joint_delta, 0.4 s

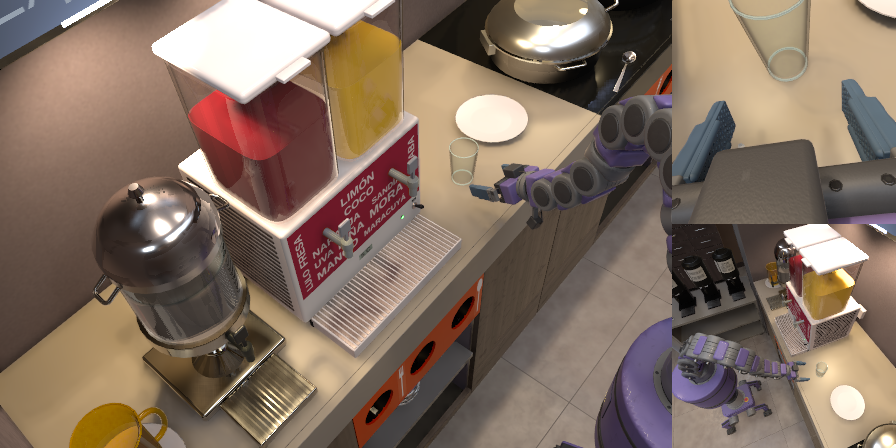R joints 27 15 9 31 -19 -15 -10, 619 -266 76, 82 -22 -53, -26 -96 -1, 94. Torso joints 228. Base. Camera 118 723 1249, 47 -44 -76, -77 -63 -11

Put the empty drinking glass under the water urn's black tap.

R459515514468488525526500 B500500500
